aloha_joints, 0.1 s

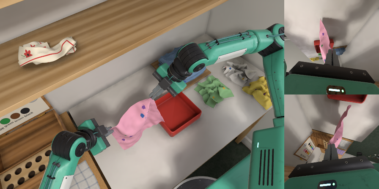R joints 116 29 -82 110 107 -65 -23, 494 49 330, 24 56 -80, -89 -21 -41, 2. L joints 94 73 -67 121 114 -72 -43, 495 252 260, 29 -58 -76, 94 3 34, 2. Torso joints 474. Base. Camera 134 279 938, 52 -26 -81, -53 -84 -7
[1.644, 1.276, -1.172, 2.116, 1.988, -1.257, -0.755, 0.02, 2.031, 0.508, -1.439, 1.912, 1.870, -1.135, -0.409, 0.02, 0.474, 0.000, 0.000, 0.000]

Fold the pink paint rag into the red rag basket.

[1.673, 1.250, -1.183, 2.112, 1.841, -1.300, -0.715, 0.00, 2.011, 0.518, -1.479, 1.941, 1.744, -1.069, -0.350, 0.00, 0.474, 0.000, 0.000, 0.000]
